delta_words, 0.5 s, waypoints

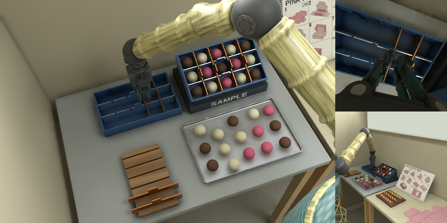R -164 1152 834, -1 100 0, 94 1 33, 22. Base. Camera 2100, -5 84 54, 100 6 0

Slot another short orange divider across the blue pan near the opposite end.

R right 17 up 19 near 141 ccw 34 B500500500
